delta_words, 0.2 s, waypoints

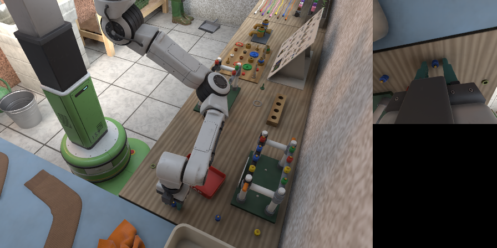R -38 816 380, 0 100 0, -90 -1 44, 39. Base. Camera 837, 1 74 68, 100 -1 0

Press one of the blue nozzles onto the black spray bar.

R down 5 tipaway 0 B500500500
